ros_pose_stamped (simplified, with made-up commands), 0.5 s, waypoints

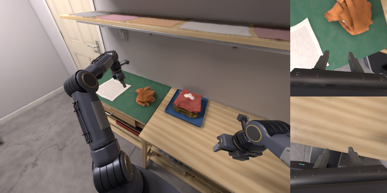R 375 -124 982, 16 6 -98, 34 -94 0, 50. L 495 562 974, 19 -9 -98, -42 -91 0, 50. Base. Head 34 43. Camera 40 49 1466, 60 41 -68, 57 -82 0
right_pose: {position: {x: 0.3754, y: -0.1236, z: 0.9822}, orientation: {x: -0.981, y: -0.171, z: -0.086, w: 0.015}}
right_gripper: {position: 0.0500}
left_pose: {position: {x: 0.4946, y: 0.5617, z: 0.9743}, orientation: {x: 0.971, y: -0.216, z: 0.103, w: 0.023}}
left_gripper: {position: 0.0496}
base: {forward: 0.0000, left: 0.0000, turn_left: 0.000}
head: {pan: 0.601, tilt: 0.751}

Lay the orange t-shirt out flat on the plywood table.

right_pose: {position: {x: 0.3758, y: -0.1242, z: 0.9822}, orientation: {x: -0.981, y: -0.171, z: -0.086, w: 0.015}}
left_pose: {position: {x: 0.5097, y: 0.5406, z: 0.9743}, orientation: {x: 0.970, y: -0.217, z: 0.103, w: 0.023}}
base: {forward: -0.0141, left: 0.0201, turn_left: 0.000}
